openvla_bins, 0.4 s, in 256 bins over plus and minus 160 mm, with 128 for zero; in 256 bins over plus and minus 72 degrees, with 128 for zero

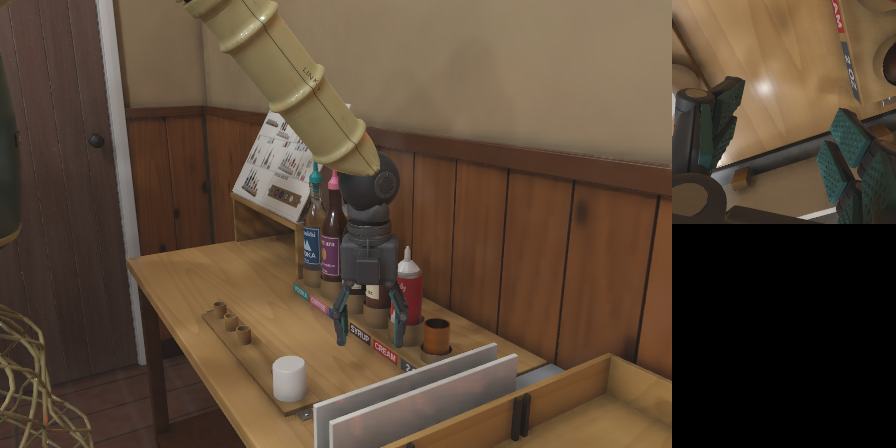R 52 162 831, 2 97 26, 99 1 -13, 72. Camera 481, -1 -96 -26

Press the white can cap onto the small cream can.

61 137 124 129 124 127 164
